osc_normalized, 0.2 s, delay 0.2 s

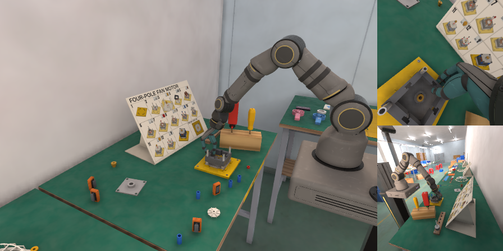R 508 -13 45, -36 9 -93, 93 3 -36, 8, tips 13 29 104, 17 50 104, 3 51 105. Base. Camera 150 857 577, 44 -81 -40, -88 -48 1

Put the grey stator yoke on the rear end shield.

[0.001, 0.003, 0.000, 0.000, 0.000, 0.000, 0.62, 0.000, -0.012, 0.001, 0.000, 0.012, 0.001, -0.001, 0.012, 0.001, 0.000, 0.000, 0.000]
